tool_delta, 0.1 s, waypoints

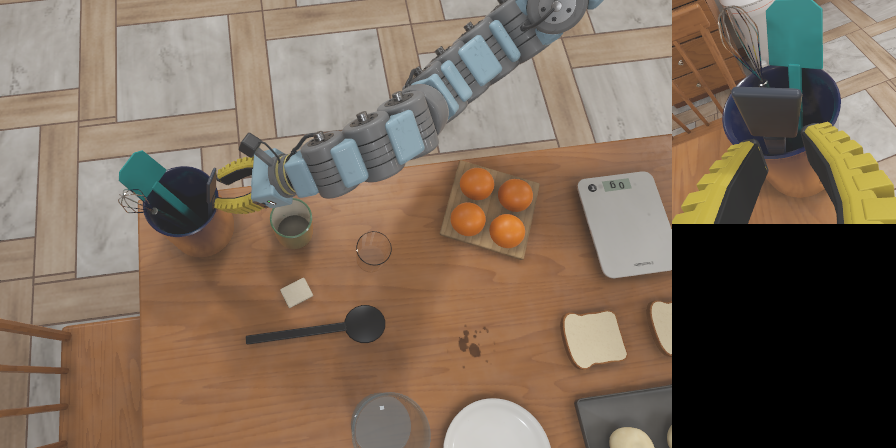R -187 794 307, -84 54 2, 2 -1 100, 30. Base. Camera 1003, 1 95 30, 100 -1 0

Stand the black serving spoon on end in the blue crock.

R501499482499499501497 B500499500
